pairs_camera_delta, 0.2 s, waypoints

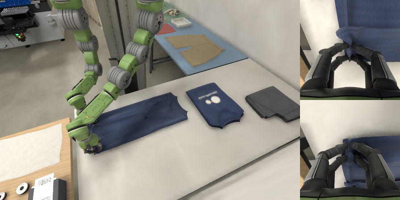R -399 145 917, 1 63 78, 93 -28 22, 1, tips 18 -10 145, 18 7 143, -18 8 144, -18 -9 144. L -325 285 802, 1 63 78, 93 -28 22, 1, tips 18 9 144, 18 -8 144, -18 -9 144, -18 8 144. Base. Camera 817, -1 -63 -78

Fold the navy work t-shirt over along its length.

R: position x=-4 y=-4 z=-5 rotation rx=-0.2 ry=-0.1 rz=-0.8 grip=-1 thumb thumb_x=+0 thumb_y=+23 thumb_z=-13 index index_x=+0 index_y=-31 index_z=-21 middle middle_x=+0 middle_y=-32 middle_z=-21 ring ring_x=+0 ring_y=+34 ring_z=-22 | L: position x=-4 y=-2 z=-6 rotation rx=+0.0 ry=+0.1 rz=-0.6 grip=-1 thumb thumb_x=+0 thumb_y=-22 thumb_z=-13 index index_x=+0 index_y=+32 index_z=-21 middle middle_x=+0 middle_y=+33 middle_z=-21 ring ring_x=+0 ring_y=-33 ring_z=-22 | base forward=+0 left=+0 turn_left=+0.0
